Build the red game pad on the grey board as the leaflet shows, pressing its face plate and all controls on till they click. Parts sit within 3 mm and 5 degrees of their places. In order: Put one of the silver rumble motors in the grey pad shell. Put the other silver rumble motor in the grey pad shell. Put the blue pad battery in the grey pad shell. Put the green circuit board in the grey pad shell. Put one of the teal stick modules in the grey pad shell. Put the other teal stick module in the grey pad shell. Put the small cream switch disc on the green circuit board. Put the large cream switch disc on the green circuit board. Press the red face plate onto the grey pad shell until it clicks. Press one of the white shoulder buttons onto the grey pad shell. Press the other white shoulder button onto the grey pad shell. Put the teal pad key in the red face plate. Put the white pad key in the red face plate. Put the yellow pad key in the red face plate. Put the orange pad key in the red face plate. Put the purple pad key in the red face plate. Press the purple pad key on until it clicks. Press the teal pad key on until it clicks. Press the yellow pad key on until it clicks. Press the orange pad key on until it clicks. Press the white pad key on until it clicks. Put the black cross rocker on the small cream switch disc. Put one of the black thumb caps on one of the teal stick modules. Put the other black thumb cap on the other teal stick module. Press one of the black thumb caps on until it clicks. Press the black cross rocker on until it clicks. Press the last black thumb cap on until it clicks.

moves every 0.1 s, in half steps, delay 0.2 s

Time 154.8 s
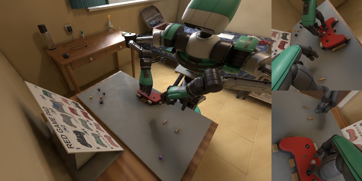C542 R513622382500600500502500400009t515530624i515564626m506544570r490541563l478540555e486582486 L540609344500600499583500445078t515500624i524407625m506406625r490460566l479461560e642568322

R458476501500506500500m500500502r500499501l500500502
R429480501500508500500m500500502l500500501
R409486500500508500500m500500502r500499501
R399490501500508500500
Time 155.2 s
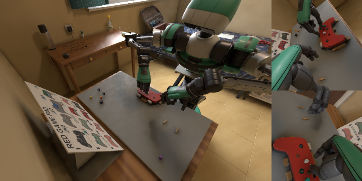C542 R508617382500600500499500400009t515530624i515564626m506544572r490541565l479539559e486580487 L540609344500600499583500445078t515500624i524407625m506406625r490460566l479461560e642568322

R395494502500508500500
R393494502500508500500e500492502
R393496500500508502500
R393498500500508502500
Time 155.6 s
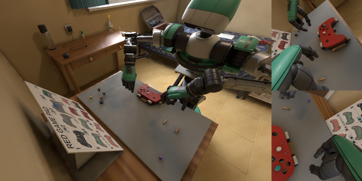C542 R490615382500600500494500400009t515530624i515564626m506544574r490541566l478539560e486580489 L540609345500600499583500445078t515500624i524407625m506406625r490460566l479461560e642568322

R395500502500506502500
R395500502500506502500
R395502502500508502500
R393504500498508502500
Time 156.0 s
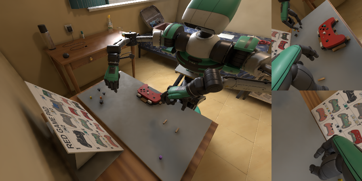C542 R463615382500600500488500401009t515530624i515564626m506544574r490541566l478539560e486579486 L540609344500600499583500445078t515500624i524407625m506406625r490460566l479461560e642568322

R395506500498508502500
R397510501500510502500
R409510502500510502500
R429512501500508502500
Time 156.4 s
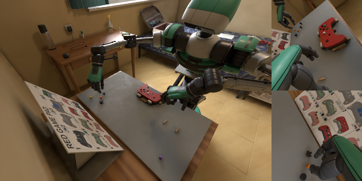C542 R440616382501600500483500402009t515530624i515564626m506544574r490541566l478539560e484581477 L540609345500600499583500445078t515500624i524407625m506406625r490460566l479461560e642568322

R454516500502506502500
R476520499
R490518501500502502500
Re499498506
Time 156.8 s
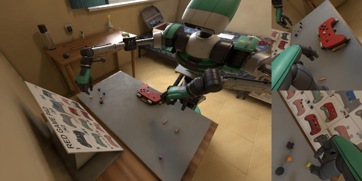C542 R424619382501600500477500403009t515530624i515564626m506544574r490541566l478539560e484581466 L540609344500600499583500445078t515500624i524407625m506406625r490460566l479461560e642568322

hold
hold
hold
R500502498t500498500i500501500
